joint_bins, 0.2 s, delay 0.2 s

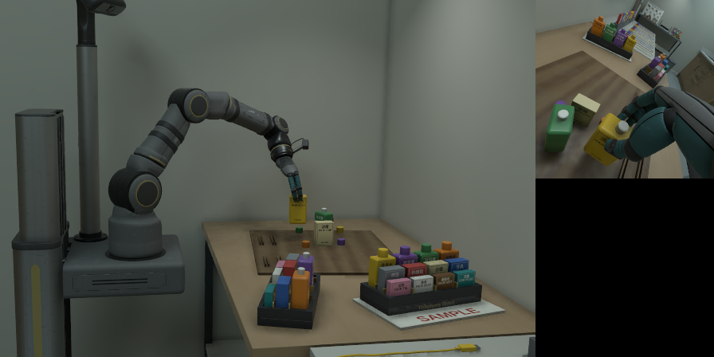R joints -33 31 -3 79 -36 87 142, 504 127 134, 26 -6 -96, -15 -99 2, 27, tips 13 19 104, 18 58 105, 3 58 105. Torso joints 517. Base. Camera 70 -1605 470, 19 97 -16, 98 -19 2

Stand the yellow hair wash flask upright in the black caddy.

141 109 125 154 120 95 101 38 128 128 128 128 128 128 128 128 128 128 128 128 128
